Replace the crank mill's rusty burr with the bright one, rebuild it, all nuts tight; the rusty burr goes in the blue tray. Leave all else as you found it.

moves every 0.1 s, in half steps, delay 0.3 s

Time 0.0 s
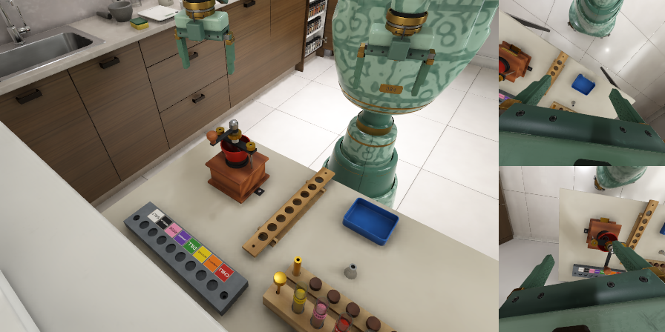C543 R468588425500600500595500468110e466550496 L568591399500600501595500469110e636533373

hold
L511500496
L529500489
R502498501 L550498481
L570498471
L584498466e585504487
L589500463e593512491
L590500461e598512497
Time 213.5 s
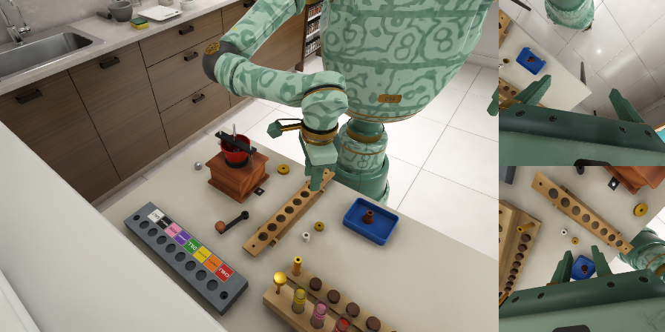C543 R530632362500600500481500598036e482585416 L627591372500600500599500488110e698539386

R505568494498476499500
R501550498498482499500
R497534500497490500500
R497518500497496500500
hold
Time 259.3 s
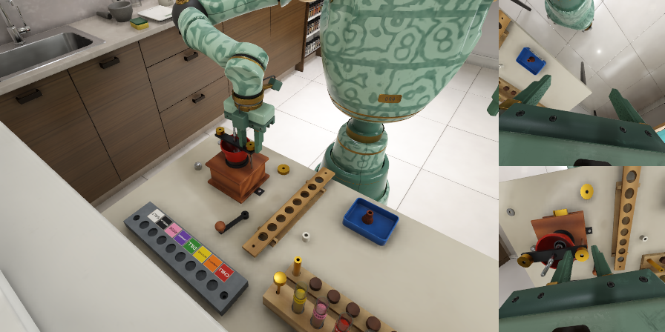C543 R493626393500600501592501461036e456566456 L627591373500600500599500488110e698539386

R499498502497398500500
R500498500500398500500
R500498500500398500500
R500500500500396500500
R500498500499396502500
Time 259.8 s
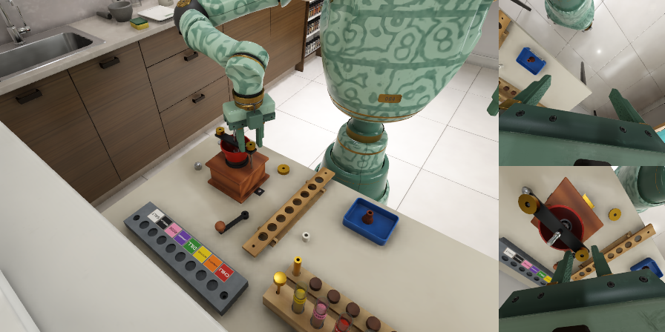C543 R493626394499600500590501544036e457567457 L627591373500600500599500488110e698539386

R502498501499398502500
R502500501500398500500
R500500500500398500500
R500498500500398500500e504512501
R500498500500398500500
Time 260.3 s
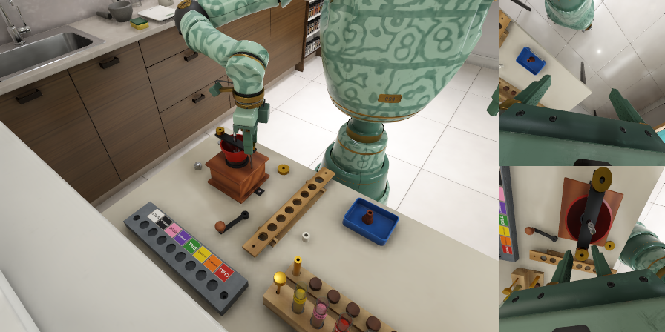C543 R493626394499600499514501599036e457568457 L627591373500600500599500488110e698539386

R500498500498396499500
R502498501498398499500
R502500501499398502500
R500498500499398502500e506518502
R499498502500398500500
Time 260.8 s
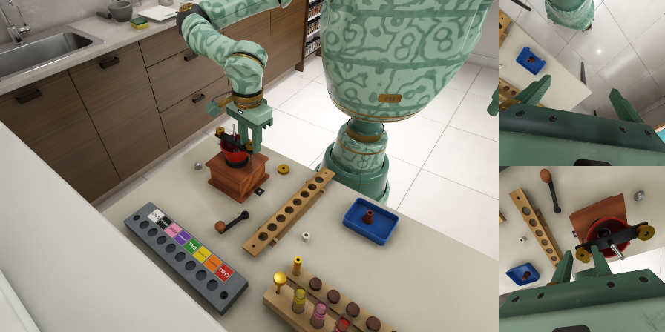C543 R493626393501600499420501560036e458571458 L627591373500600500599500488110e698539386

R499500502500398500500
R500500500500398500500
R500498500500406500465
R500498500500440500500
hold
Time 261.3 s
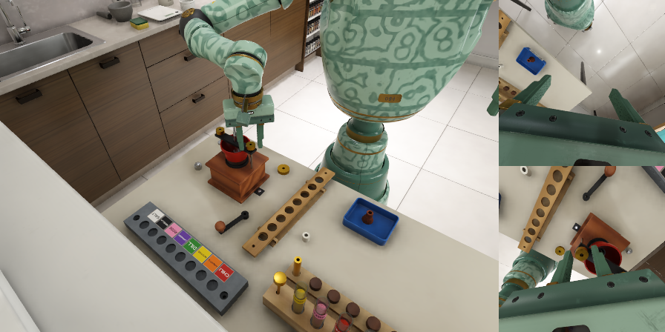C543 R493626394501600500402501478036e459574458 L627591373500600500599500488110e698539386

hold
R500500500500508500500
R500500500500546500500e499498502
R500500500500588500500
R500502500500608500500
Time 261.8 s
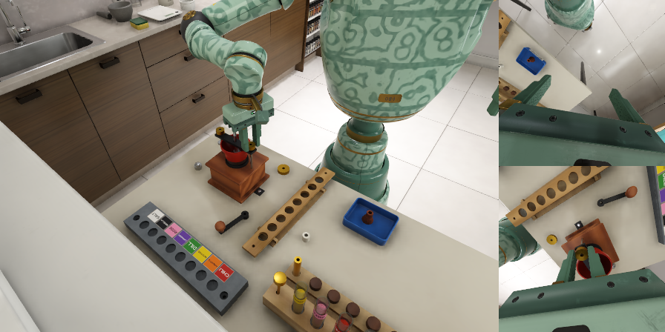C543 R493626393501600501416501445023e459575458 L627591373500600500599500488110e698539386

R500502500500610500500
R500504500500610500500e497492500
R500504500500610500500
R500506500500610500500
R500506500500610500500
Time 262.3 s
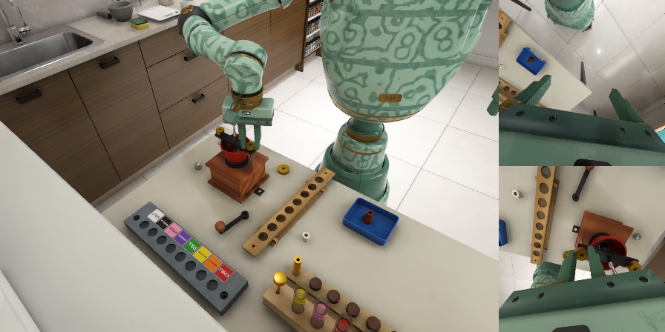C543 R493626393501600499404501527023e458572458 L627591373500600500599500488110e698539386

R500506500500610500500
R500506500501610498500
R500506500501610498500e501502498
R500506500501612498500
R500506500500612500500
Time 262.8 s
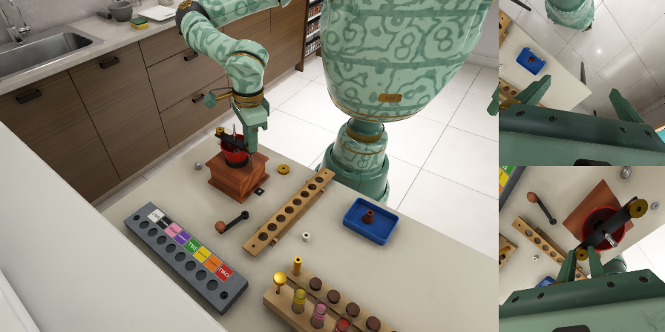C543 R493626394500600499485501599023e457568458 L627591373500600500599500488110e698539386

R500506500500610500500
R500506500501610498500
R500506500501610498500
R500506500501612498500
R500506500501612498500
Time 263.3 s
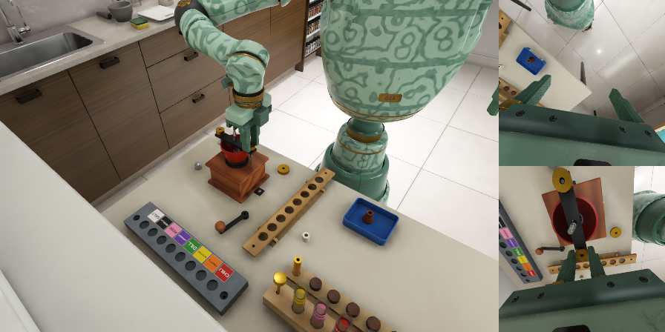C543 R493626394499600499571501570023e457567457 L627591373500600500599500488110e698539386

R500506500501610498500
R500506500503608500500
R500506500503610500500
R500506500500612500500
R500506500500612500500
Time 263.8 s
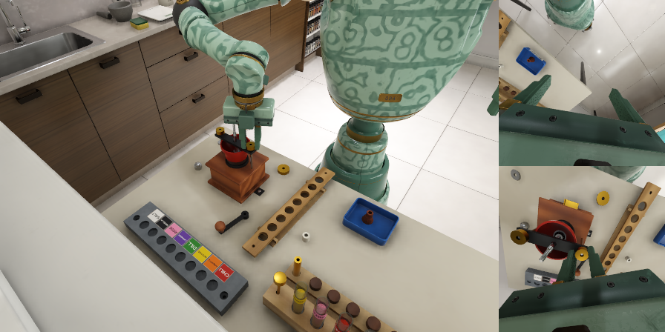C543 R493626394499600500597501474023e456566457 L627591373500600500599500488110e698538386

R500506500500604500500e500506503
R500506500500564500500
R500506500500522500500
hold
R500506500500500500500
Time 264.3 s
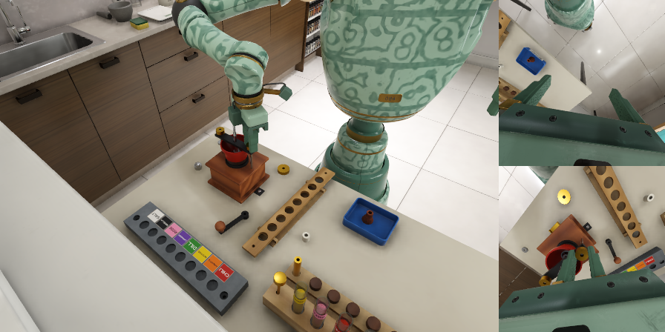C543 R493626394500600501532501405023e456565456 L627591373500600500599500488110e698539386

hold
R500506500500500500512
hold
R500506500500498500500
hold
R502498501500492500500
